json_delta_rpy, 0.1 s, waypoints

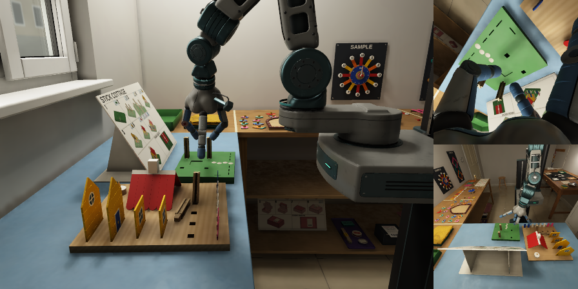R 484 -126 141, 5 -30 -95, 100 3 4, 28, tips 0 -24 157, 124 0 138, 0 23 157, -124 0 139. Base. Camera 376 774 382, 8 -95 -29, -100 -8 -1

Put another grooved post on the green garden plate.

{"arm": {"position": {"x": 3.3, "y": 47.1, "z": 6.3}, "rotation": {"roll": 3.2, "pitch": -0.3, "yaw": 0.5}, "thumb": {"thumb_x": 0.0, "thumb_y": -0.1, "thumb_z": 0.0}, "index": {"index_x": -0.4, "index_y": 0.0, "index_z": 0.5}, "middle": {"middle_x": 0.0, "middle_y": 0.1, "middle_z": 0.0}, "ring": {"ring_x": 0.3, "ring_y": 0.0, "ring_z": 0.1}}, "base": {"forward": 0.2, "left": 0.0, "turn_left": 0.1}}
